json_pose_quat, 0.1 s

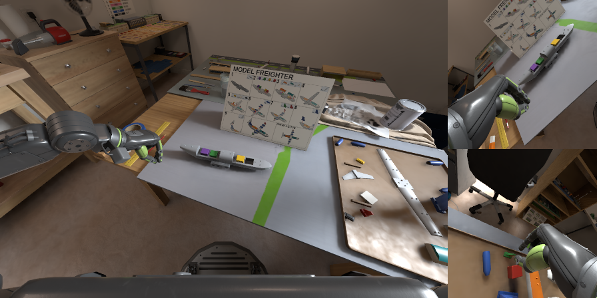R 275 -823 90, -1 0 -100, -54 -84 0, 4, tips 15 33 124, 15 60 126, 6 44 75, -10 41 66, -21 39 60. L 394 221 142, 0 -1 -100, -84 54 -1, 0, tips 15 -41 124, 24 -49 125, 6 -50 125, -10 -41 61, -21 -40 55. Base. Head 0 49. Camera 98 -2 536, 65 0 -76, 0 -100 0
{"right": {"position": [0.275, -0.823, 0.090], "rotation": [0.000, -0.960, 0.281, 0.005], "gripper": 0.004, "thumb": [0.015, 0.033, 0.124], "index": [0.015, 0.060, 0.126], "middle": [0.006, 0.044, 0.075], "ring": [-0.010, 0.041, 0.066], "little": [-0.021, 0.039, 0.060]}, "left": {"position": [0.394, 0.221, 0.142], "rotation": [0.001, 0.478, -0.878, 0.005], "gripper": 0.000, "thumb": [0.015, -0.041, 0.124], "index": [0.024, -0.049, 0.125], "middle": [0.006, -0.050, 0.125], "ring": [-0.010, -0.041, 0.061], "little": [-0.021, -0.040, 0.055]}, "base": [0.000, 0.000, 0.000], "head": [-0.001, 0.860]}

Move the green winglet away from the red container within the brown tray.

{"right": {"position": [0.275, -0.824, 0.086], "rotation": [0.001, -0.963, 0.269, 0.005], "index": [0.015, 0.061, 0.125], "middle": [0.006, 0.044, 0.074]}, "left": {"rotation": [0.002, 0.478, -0.878, 0.006], "thumb": [0.015, -0.044, 0.123], "index": [0.023, -0.047, 0.124], "middle": [0.006, -0.048, 0.124], "ring": [-0.010, -0.042, 0.061]}}
